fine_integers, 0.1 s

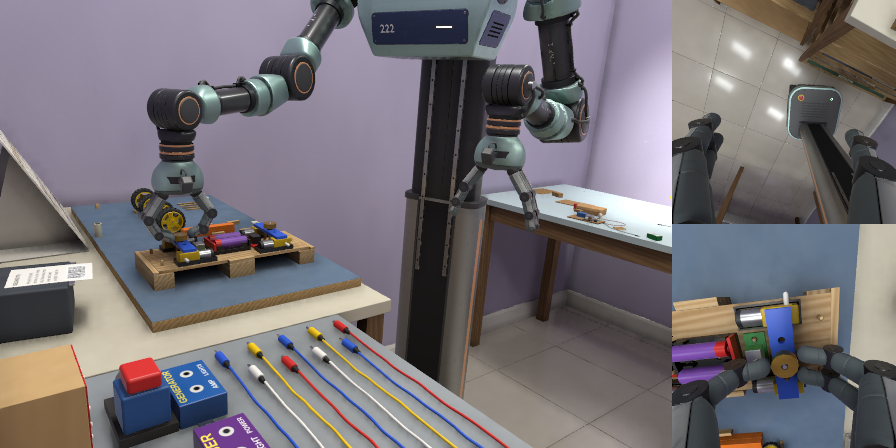R 611 -201 85, 0 -1 -100, 91 -41 0, 25, tips 0 -22 129, 12 21 131, -12 20 131. L 257 254 147, 0 0 -100, 0 -100 0, 126, tips 0 75 145, 12 -74 147, -12 -74 147. Base. Camera 1198 561 379, -79 -56 -27, -58 81 4
61130,-20068,8454,26316,17098,-80,2504,0,-2162,12943,1152,2070,13104,-1151,2034,13090,25693,25390,14720,-31404,56,-22,12610,0,7511,14546,1152,-7406,14655,-1151,-7405,14655,0,0,0

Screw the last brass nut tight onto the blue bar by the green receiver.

61156,-20141,8440,21395,22953,-79,2470,0,-2160,12946,1152,2015,13111,-1151,2059,13092,25700,25376,14725,-31389,56,-22,12610,0,7516,14543,1151,-7409,14652,-1151,-7409,14652,2,-8,-1
